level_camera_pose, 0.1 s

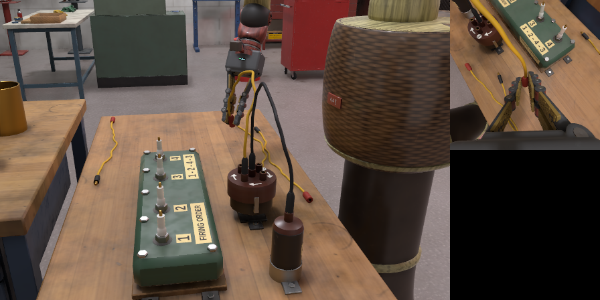R 20 365 1085, -22 86 -46, -91 -2 41, 14. Base. Camera 512, 0 39 92, 100 0 0
R505591521478586454409498541014 B500500500

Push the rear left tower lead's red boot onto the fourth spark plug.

R491586514469573439411499545000
